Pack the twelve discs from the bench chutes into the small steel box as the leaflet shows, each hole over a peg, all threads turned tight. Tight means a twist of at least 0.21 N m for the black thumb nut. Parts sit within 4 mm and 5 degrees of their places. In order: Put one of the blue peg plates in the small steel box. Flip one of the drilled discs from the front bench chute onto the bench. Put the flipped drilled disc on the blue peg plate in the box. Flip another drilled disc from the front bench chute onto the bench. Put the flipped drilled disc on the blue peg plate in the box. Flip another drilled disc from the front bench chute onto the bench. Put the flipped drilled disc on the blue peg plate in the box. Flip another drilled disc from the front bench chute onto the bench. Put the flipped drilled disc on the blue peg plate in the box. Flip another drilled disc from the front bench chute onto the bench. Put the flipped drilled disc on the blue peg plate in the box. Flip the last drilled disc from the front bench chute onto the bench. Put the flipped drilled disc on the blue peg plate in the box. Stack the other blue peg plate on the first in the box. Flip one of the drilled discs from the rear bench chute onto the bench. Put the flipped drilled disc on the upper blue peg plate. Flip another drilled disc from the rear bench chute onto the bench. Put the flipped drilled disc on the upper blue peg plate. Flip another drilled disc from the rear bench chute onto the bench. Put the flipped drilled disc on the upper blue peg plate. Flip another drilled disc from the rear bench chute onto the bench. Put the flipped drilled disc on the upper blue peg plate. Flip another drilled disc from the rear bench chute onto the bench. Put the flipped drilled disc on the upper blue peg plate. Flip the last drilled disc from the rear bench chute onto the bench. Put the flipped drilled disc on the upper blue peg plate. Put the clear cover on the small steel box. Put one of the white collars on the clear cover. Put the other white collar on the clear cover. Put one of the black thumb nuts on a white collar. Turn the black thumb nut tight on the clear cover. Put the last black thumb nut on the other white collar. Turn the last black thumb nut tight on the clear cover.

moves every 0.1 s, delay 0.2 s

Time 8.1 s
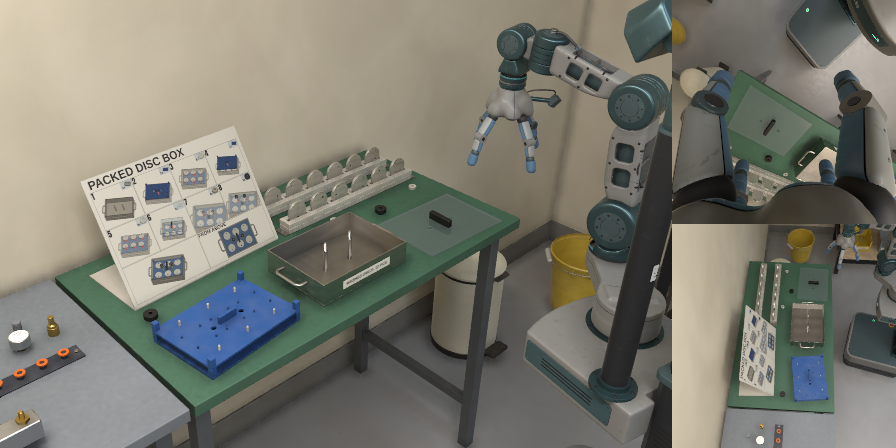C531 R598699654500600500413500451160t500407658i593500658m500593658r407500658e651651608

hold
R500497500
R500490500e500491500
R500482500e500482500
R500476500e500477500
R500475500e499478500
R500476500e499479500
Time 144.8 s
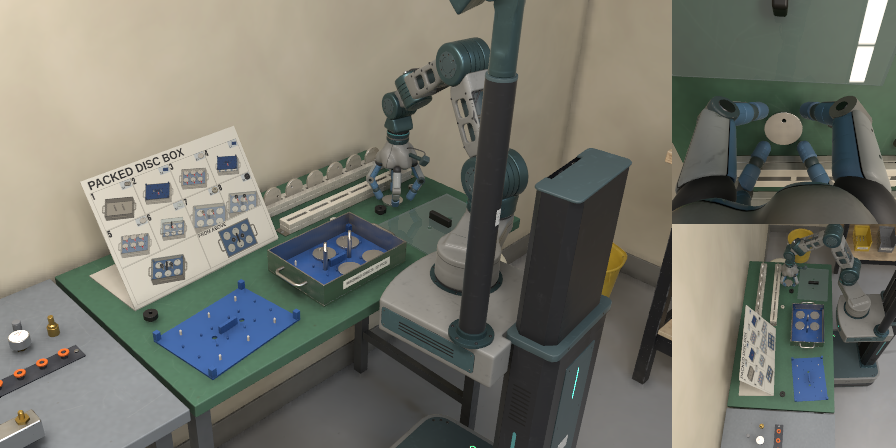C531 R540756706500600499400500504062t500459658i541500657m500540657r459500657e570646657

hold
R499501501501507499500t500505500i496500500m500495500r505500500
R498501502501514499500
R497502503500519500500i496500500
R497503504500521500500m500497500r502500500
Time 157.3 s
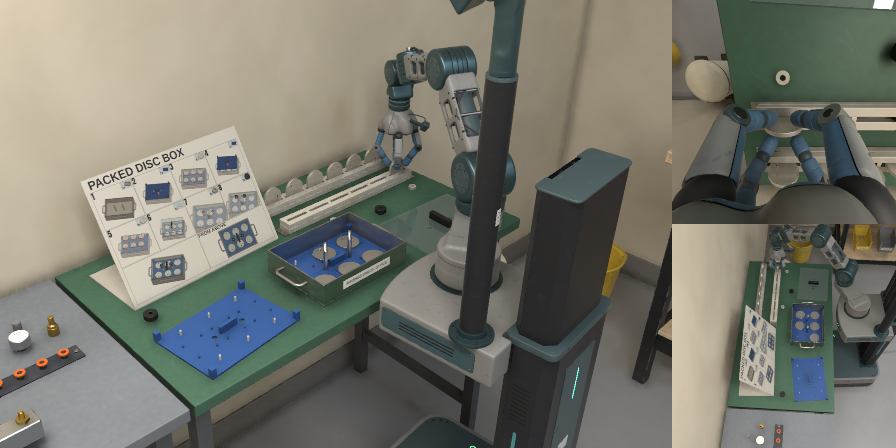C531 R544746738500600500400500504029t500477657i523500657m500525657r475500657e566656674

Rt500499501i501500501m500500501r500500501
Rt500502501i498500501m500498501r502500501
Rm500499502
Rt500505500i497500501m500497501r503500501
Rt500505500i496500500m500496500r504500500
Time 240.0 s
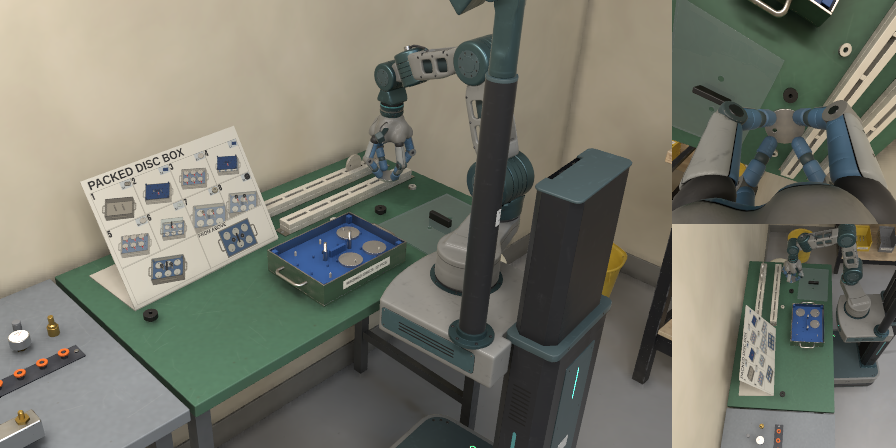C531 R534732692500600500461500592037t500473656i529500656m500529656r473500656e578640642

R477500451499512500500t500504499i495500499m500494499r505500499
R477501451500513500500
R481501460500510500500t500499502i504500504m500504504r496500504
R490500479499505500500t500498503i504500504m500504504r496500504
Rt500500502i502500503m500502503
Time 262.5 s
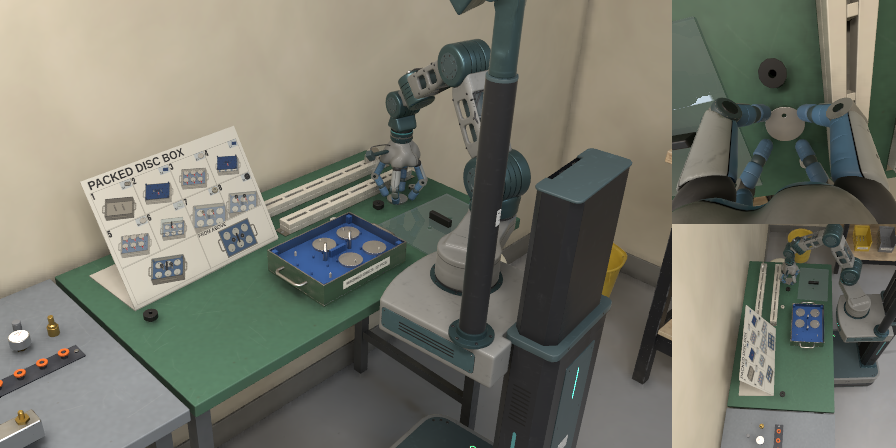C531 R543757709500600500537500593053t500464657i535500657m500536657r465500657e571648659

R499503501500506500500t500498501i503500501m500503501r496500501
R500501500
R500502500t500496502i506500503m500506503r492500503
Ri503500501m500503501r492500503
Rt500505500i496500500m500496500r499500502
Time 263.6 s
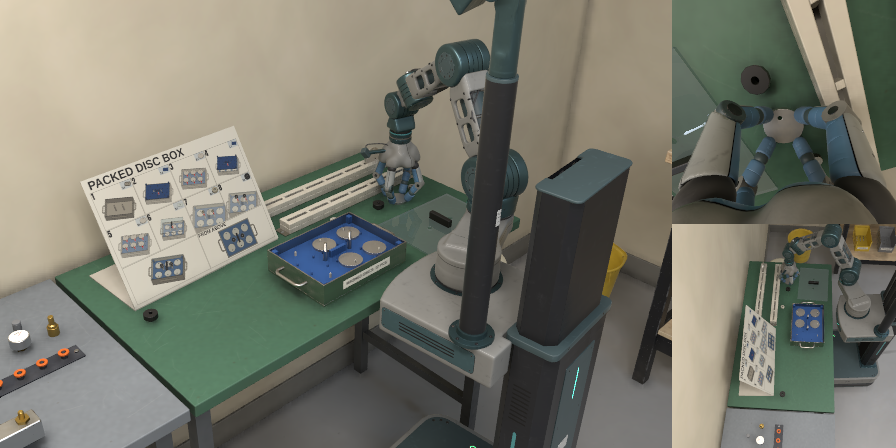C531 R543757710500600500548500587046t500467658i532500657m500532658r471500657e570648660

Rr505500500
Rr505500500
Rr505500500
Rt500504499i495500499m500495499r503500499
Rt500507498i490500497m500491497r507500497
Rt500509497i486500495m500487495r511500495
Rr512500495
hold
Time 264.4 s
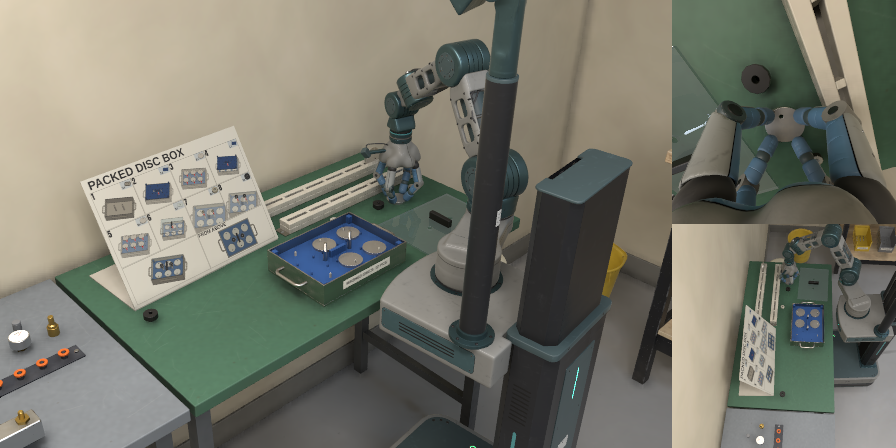C531 R543757710500600500549500587037t500471657i530500657m500527656r475500657e570648660

hold
R499503500
R499502500
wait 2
R500499500
R500491500
R500480500
R500465500
R499455498500499500500e512490482
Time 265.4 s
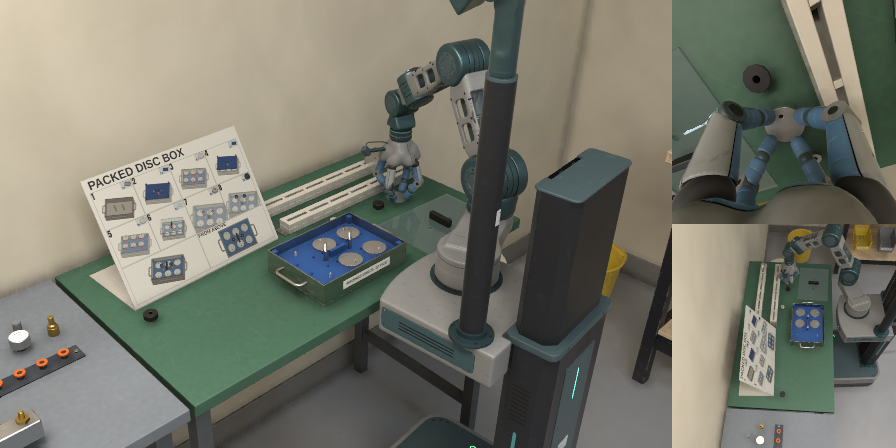C531 R543753710500600500548500588037t500472657i530500657m500527656r475500657e571646658

R494453489500494500500
R490458478500489500500
R483474465500483500500
R478489455499479499500
R477497450499477499500
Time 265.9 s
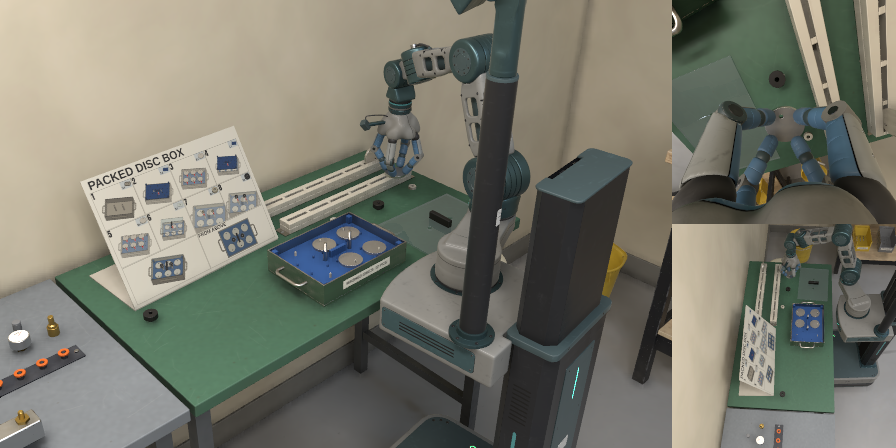C531 R539733701499600501535500594037t500472657i530500657m500527656r475500657e577640645

R476499450499477500500
R476500450499476500500
R476500450499476500500
R476500450499476500500
R477500450499477500500
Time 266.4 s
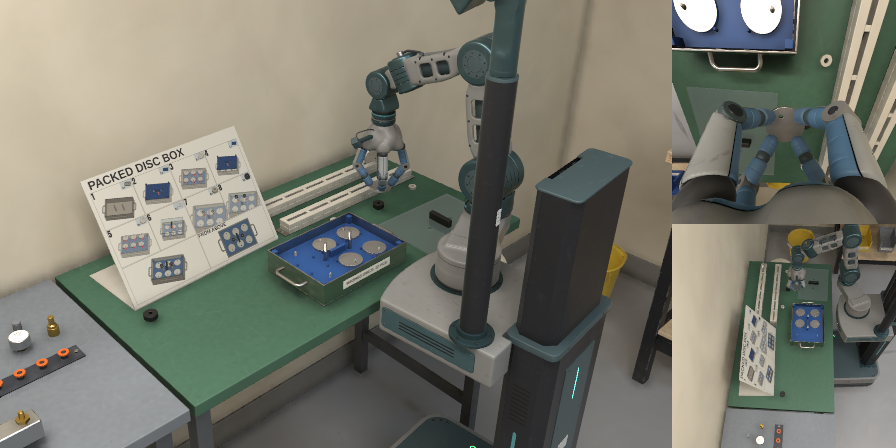C531 R526732675500600500493500600037t500472657i530500657m500527656r475500657e578637635

R477500450499477500500
R477500450499477500500
R477500451499476500500
R476499451499476500500
R476500450499477500500
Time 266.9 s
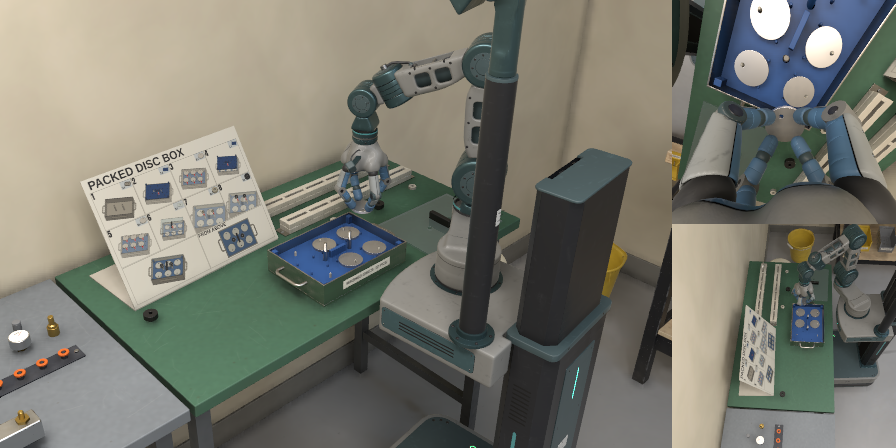C531 R514732649500600500451500587037t500472657i530500657m500527656r475500657e577637632

R476500450499477500500
R477500451499477500500
R477500451500477500500
R477502451500477501500
R478505454499478501500
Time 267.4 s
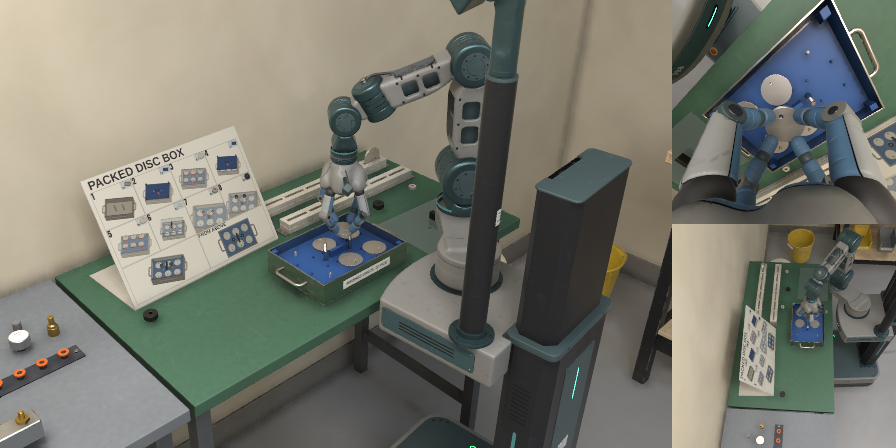C531 R503732625501600500422500563037t500472657i530500657m500527656r475500657e569637632

R484514464499483500500e473504489
R489522476499489500500
R495524488499494500500
R497520496
R499512499
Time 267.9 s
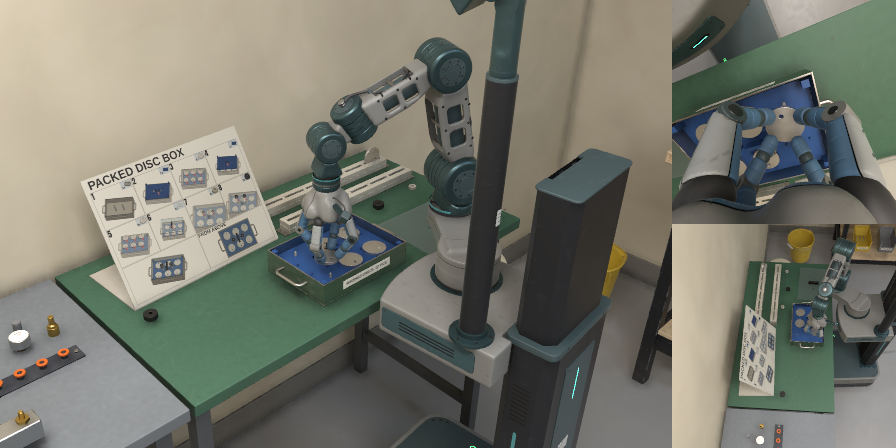C531 R494739606501600500407500536037t500472657i530500657m500527656r475500657e554638627

R501504500500500501500
hold
hold
hold
hold
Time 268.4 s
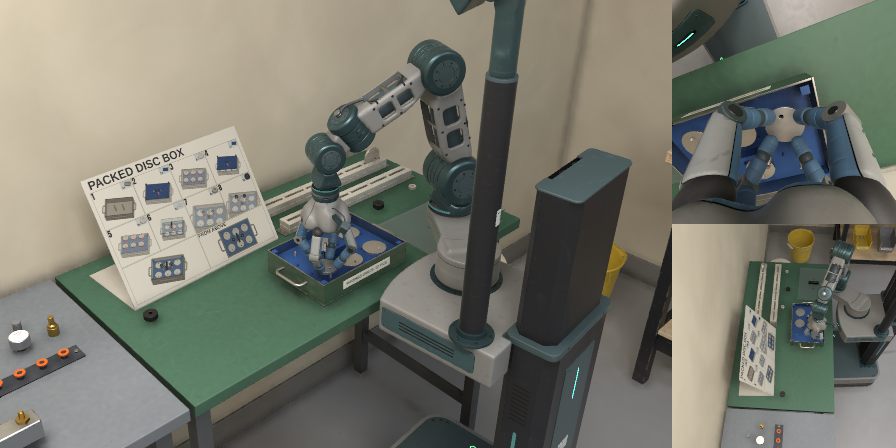C531 R493743605500600500406500535037t500472657i530500657m500527656r475500657e551639626

hold
R500500501
R499501502500502499500
R499503502
R500504501
R501505501
R500506500
R499506500
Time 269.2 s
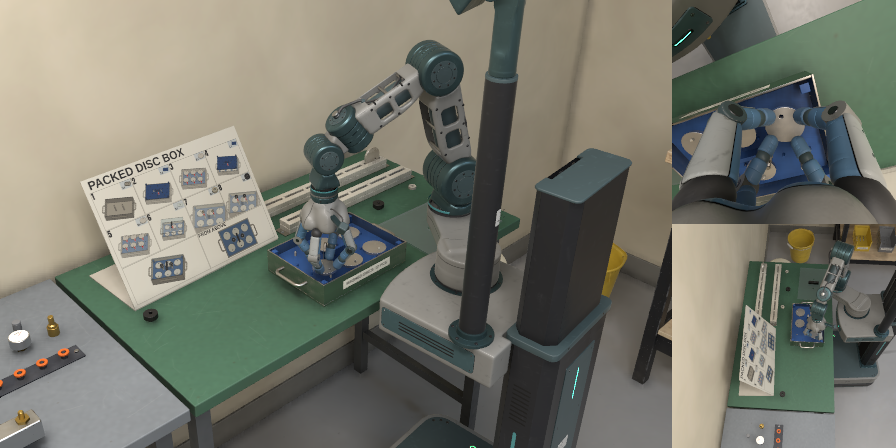C531 R493744606501600500407501537037t500472657i530500657m500527656r475500657e549639626

R499506500
R500506501
R500505501
hold
hold
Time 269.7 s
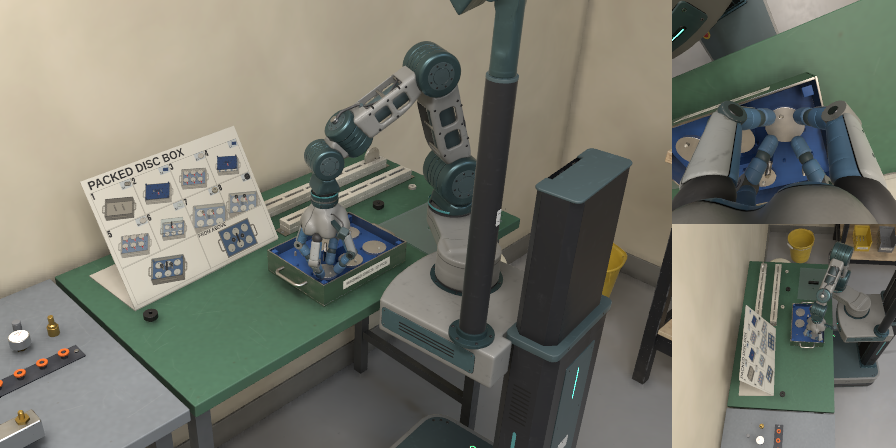C531 R493747606501600500407501537037t500472656i530500657m500527656r475500657e548640625

R500500500
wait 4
Rt500502499i492500497m500495498r507500497
Rt500498500i498500499m500501500r498500499
Rt500496501i502500500m500505501r493500500
Rt500495501i503500500m500506501r491500501
Rt500497501r491500502
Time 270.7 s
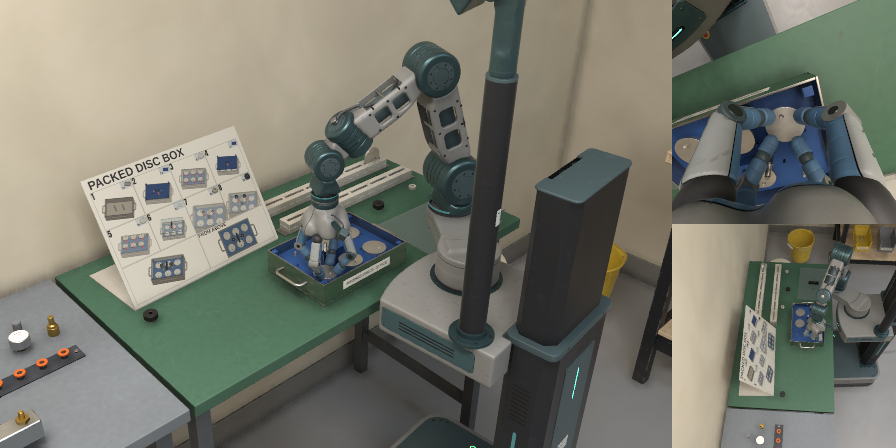C531 R493747606501600500407501537038t500471656i530500657m500527656r475500656e548640625

Rr490500502
R500502501r490500502
R499502500r497500501
R499501499r501500500
R500501499r503500500
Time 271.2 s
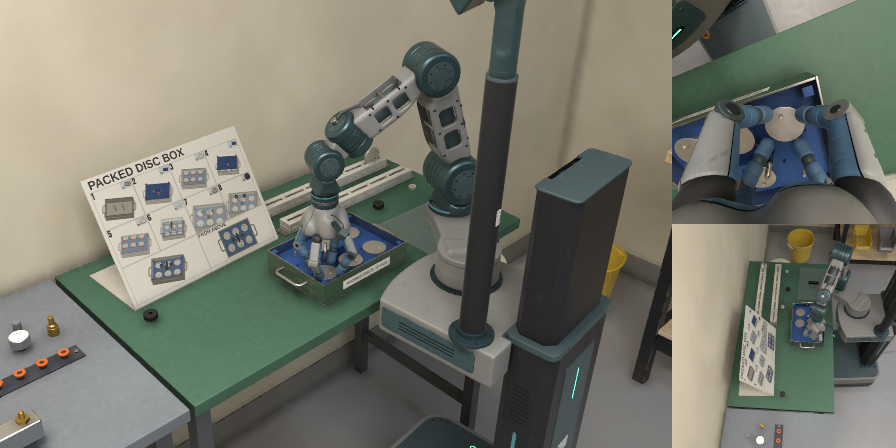C531 R493748606501600500407501537047t500467658i533500657m500533657r465500658e548640625

hold
R500500499i500500501
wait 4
R500499500i501500500
R500490500
R501479502
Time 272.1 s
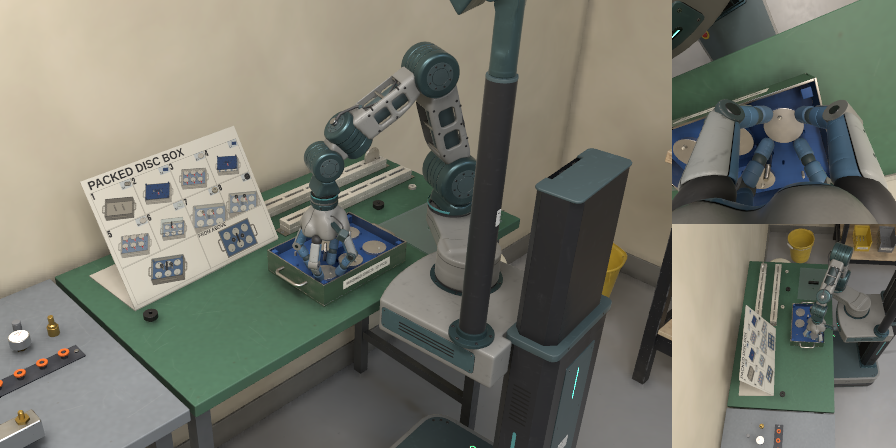C531 R493748605501600500407501537047t500467658i533500658m500533657r467500658e547640625

R502468511
R505464523500499500500
R509474538500498500500
R511489550500497500500
R512499556500496499500
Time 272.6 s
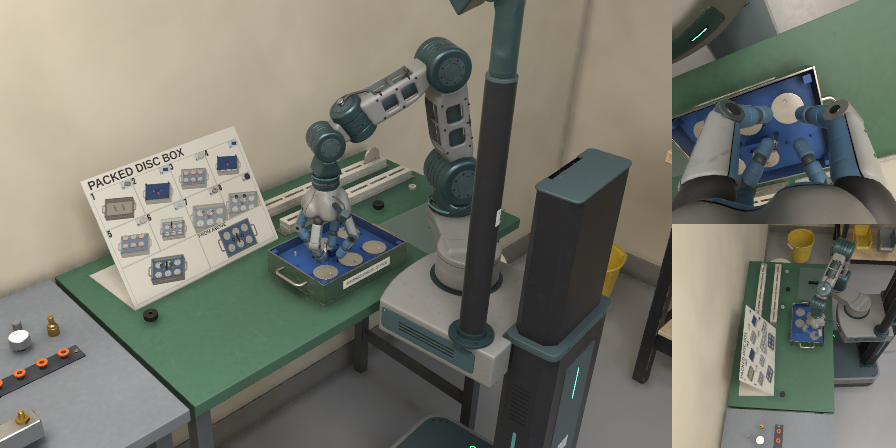C531 R495734612500600500407500536047t500467658i534500658m500533657r467500658e559638630

R513502557501496499500
R513502556501497500500
R513502556501497500500
R512502557501497500500
R512502556501497500500
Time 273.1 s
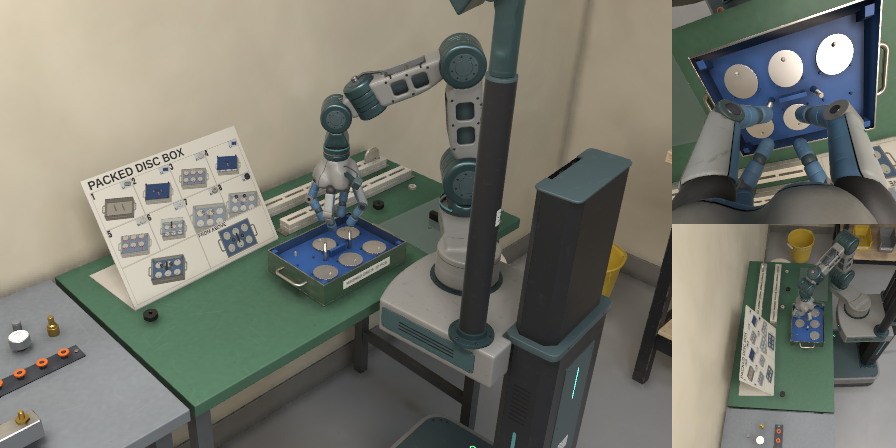C531 R501734641500600499404501530047t500467658i534500658m500533657r467500658e566637633

R512502556500497500500
R513502556500496500500
R512502556501496500500
R512502556502497500500
R512502556501497500500
